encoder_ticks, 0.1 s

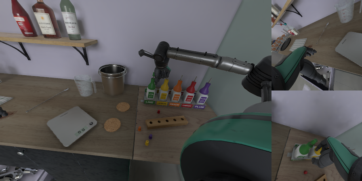R joints -15 102 26 110 64 -91 91, 462 -482 199, 2 -1 -100, 40 -91 2, 15, tips 15 25 124, 15 68 125, 6 43 74, -10 40 65, -21 39 59. L joints 47 21 -15 104 22 -102 19, 572 207 153, 0 0 -100, -100 0 0, 96, tips 15 12 123, 21 -106 124, 4 -106 125, -13 -107 122, -28 -104 102. Torso joints 261. Base. Head -36 29. Camera 121 -53 474, 66 -51 -56, -58 -81 6
1880,3211,2348,3302,2778,1016,3085,15,15,25,124,15,68,125,6,43,74,-10,40,65,-21,39,59,2578,2285,1881,3235,2293,891,2264,96,15,12,123,21,-106,124,4,-106,125,-13,-107,122,-28,-104,102,261,0,0,2048,1642,2376

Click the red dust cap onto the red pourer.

1911,3076,2300,3390,2666,973,3086,16,15,25,124,16,68,125,6,44,74,-10,40,66,-21,39,60,2578,2286,1880,3235,2293,891,2264,96,15,12,123,21,-106,124,4,-106,125,-13,-107,122,-28,-104,102,261,0,0,2048,1643,2377
